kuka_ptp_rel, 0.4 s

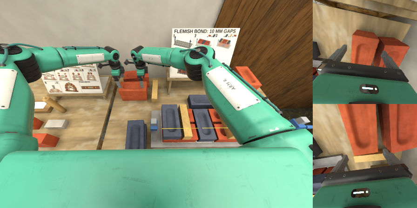R joints 88 -9 -113 42 -73 73 -41, 710 95 187, 0 0 -100, 100 1 0, 110. L joints 94 32 -116 72 101 -68 -53, 711 255 187, 0 0 -100, 100 0 0, 110. Torso joints 659. Base. Head -1 56. Camera 128 1 738, 56 -1 -83, -1 -100 0

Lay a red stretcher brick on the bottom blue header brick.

R: PTP_REL {A1 -5.03, A2 -2.07, A3 -1.27, A4 -5.20, A5 -1.37, A6 -2.55, A7 -1.64}
L: PTP_REL {A1 -4.45, A2 -1.50, A3 -0.99, A4 -2.94, A5 -1.46, A6 4.40, A7 -0.58}
L: GRIP(110.0)
SET_torso({t1 1.1})
